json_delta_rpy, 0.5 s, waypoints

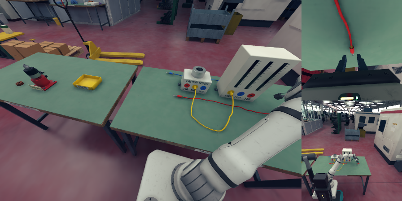R 530 -554 832, 0 -54 -84, 100 0 0, 32. Base. Camera -1 170 1308, 63 17 -76, 26 -97 0

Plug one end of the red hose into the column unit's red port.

{"arm": {"position": {"x": 2.2, "y": -3.8, "z": -35.2}, "rotation": {"roll": 0.0, "pitch": 0.0, "yaw": 0.1}}}
